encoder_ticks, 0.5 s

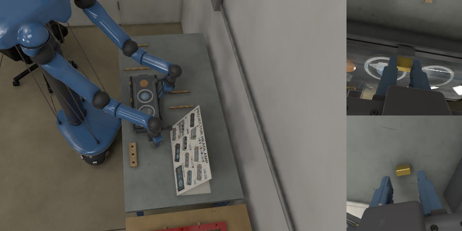R joints 4 45 48 0 -93 127, 680 -263 50, 0 0 -100, -75 66 0, 40. L joints -15 50 50 15 -115 45, 612 22 132, -31 -16 -94, 44 -90 1, 23. Torso joints 680. Base. Camera 934 -941 1587, -12 50 -86, 95 32 6
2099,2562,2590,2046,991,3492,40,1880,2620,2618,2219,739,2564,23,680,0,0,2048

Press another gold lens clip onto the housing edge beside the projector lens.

2099,2563,2588,2046,992,3492,40,1880,2621,2601,2218,755,2561,0,680,0,0,2048
